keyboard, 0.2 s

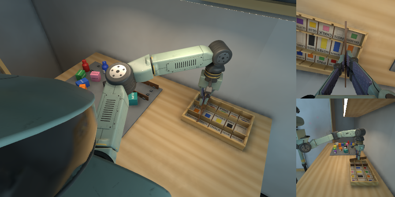R 255 578 554, 0 100 0, -94 0 34, 3. Base. Camera 677, 0 71 70, 100 0 0

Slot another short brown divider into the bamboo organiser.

> d29 f2 s15 e7 x3
